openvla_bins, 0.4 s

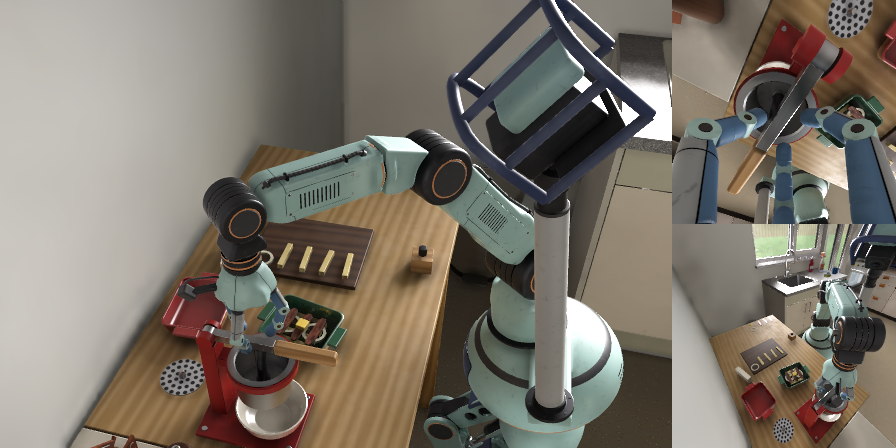R -137 178 1185, 3 79 61, 26 -60 76, 40, tips 0 -29 146, 24 14 147, -24 14 146. Base. Camera 1122, -1 -76 -64

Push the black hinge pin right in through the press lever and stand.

155 95 143 129 128 128 82 128 128 128 128 128 128 128 128 128 128 128 128
